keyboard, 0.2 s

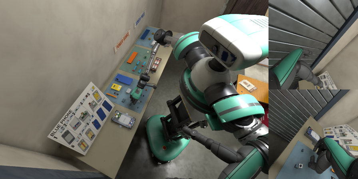R -5 953 506, -18 98 -11, -47 -18 -87, 8, tips 17 31 107, 18 64 108, 6 43 74, -10 40 66, -22 39 59. L 94 314 38, -81 40 42, 47 4 88, 96, tips 15 12 123, 21 -106 124, 4 -106 125, -13 -107 122, -28 -104 102. Base. Camera 1000, -2 83 55, 100 2 0

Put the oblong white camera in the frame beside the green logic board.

R> d9 f5 w9 i1 q6 l2 x1
